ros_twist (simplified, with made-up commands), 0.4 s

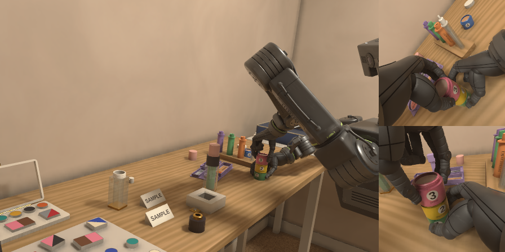R 419 -6 15, -11 78 -62, 99 14 0, 35, tips 13 17 104, 20 64 105, 6 65 105, -8 36 47, -18 35 43. L 420 -4 79, -1 0 -100, -99 16 1, 34, tips 13 -16 105, 20 -62 105, 5 -63 105, -8 -34 52, -17 -33 47. Base. Camera -162 1094 432, 63 -74 -21, -75 -66 10

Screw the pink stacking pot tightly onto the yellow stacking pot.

right_twist: {linear: {x: 0.000, y: 0.000, z: 0.000}, angular: {x: 0.00, y: 0.00, z: 0.00}}
right_gripper: {position: 0.020}
right_thumb: {thumb_x: 0.000, thumb_y: 0.000, thumb_z: 0.000}
right_index: {index_x: 0.000, index_y: 0.000, index_z: 0.000}
right_middle: {middle_x: 0.000, middle_y: 0.000, middle_z: 0.000}
right_ring: {ring_x: 0.000, ring_y: 0.000, ring_z: 0.000}
right_little: {little_x: 0.000, little_y: 0.000, little_z: 0.000}
left_twist: {linear: {x: -0.004, y: -0.003, z: 0.000}, angular: {x: 0.01, y: 0.00, z: -1.93}}
left_gripper: {position: 0.020}
left_thumb: {thumb_x: -0.004, thumb_y: 0.024, thumb_z: 0.013}
left_index: {index_x: 0.002, index_y: -0.016, index_z: 0.006}
left_middle: {middle_x: 0.000, middle_y: -0.012, middle_z: 0.006}
left_ring: {ring_x: 0.000, ring_y: 0.000, ring_z: -0.006}
left_little: {little_x: -0.001, little_y: 0.000, little_z: -0.006}
cmd_vel: {linear: {x: 0.000, y: 0.000}, angular: {z: 0.000}}
